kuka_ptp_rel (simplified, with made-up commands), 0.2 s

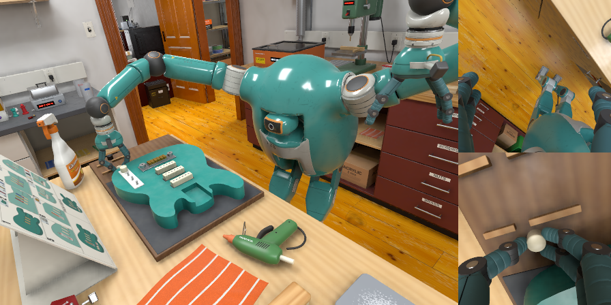R joints 126 87 -117 80 -68 74 40, 536 -468 897, -1 -2 -100, -87 48 0, 13, tips 0 -16 145, 12 16 146, -12 13 146. L joints 85 124 -24 119 -47 110 -23, 287 380 1134, 0 1 -100, 50 -87 0, 126, tips 0 75 145, 12 -74 147, -12 -74 147. Torso joints 405. Base. Camera 959 438 1397, -67 -57 -48, -60 79 -11

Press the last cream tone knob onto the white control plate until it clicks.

R: PTP_REL {A1 0.20, A2 0.08, A3 0.08, A4 -0.01, A5 -0.02, A6 0.29, A7 0.00}
R: GRIP(0.0)
R: SET_index({index_x 0.0, index_y -0.9, index_z 0.0})
